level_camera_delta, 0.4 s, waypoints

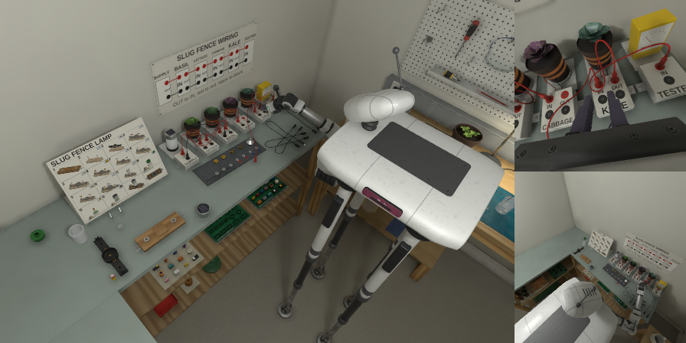R 148 1215 1512, -49 67 56, 75 1 66, 24. Base. Camera 2166, 7 76 65, 100 -9 0

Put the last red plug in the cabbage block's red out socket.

R522456454474518481500 B500500500
